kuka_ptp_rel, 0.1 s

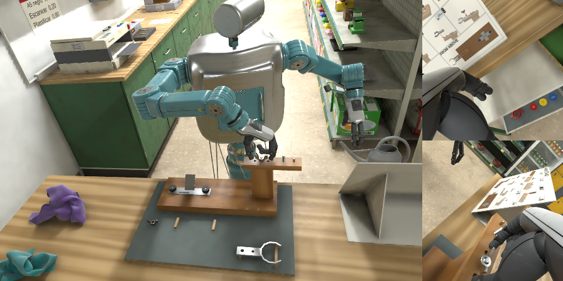R joints 106 18 -82 78 103 -66 -17, 547 18 205, -1 -2 -100, 24 97 -2, 27, tips 15 17 124, 15 76 125, 6 43 75. L joints -18 51 42 144 61 -93 22, 330 387 82, -13 0 -99, -99 0 13, 96, tips 15 12 123, 21 -106 124, 4 -106 125. Torso joints 242. Base. Camera 1286 -90 812, -81 -4 -58, 5 99 -13

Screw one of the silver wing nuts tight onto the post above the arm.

R: PTP_REL {A1 -0.71, A2 -4.02, A3 2.24, A4 -8.32, A5 3.37, A6 -7.32, A7 -14.53}
R: GRIP(24.7)
R: SET_thumb({thumb_x 0.2, thumb_y 3.0, thumb_z 0.1})
R: SET_index({index_x 0.0, index_y -3.4, index_z 0.0})
